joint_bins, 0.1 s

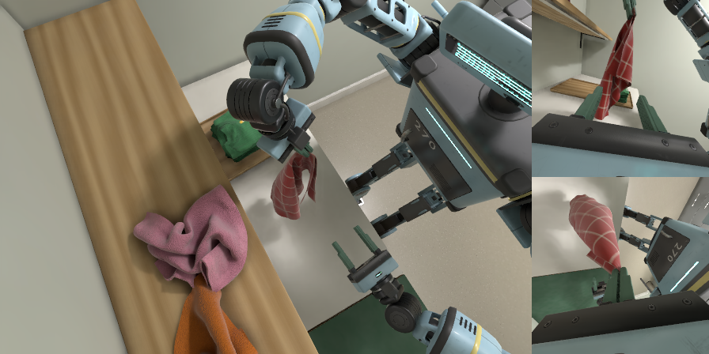R joints 151 16 -124 67 -20 101 108, 472 -100 456, -45 22 -87, -84 -44 33, 2. L joints 104 62 -111 117 -151 -32 41, 430 101 279, 16 -99 3, -99 -16 1, 61. Torso joints 452. Base. Camera 670 116 1044, -15 -31 -94, -91 42 0

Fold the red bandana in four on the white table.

129 131 127 132 131 122 139 0 133 127 123 127 129 126 128 141 128 128 128 128
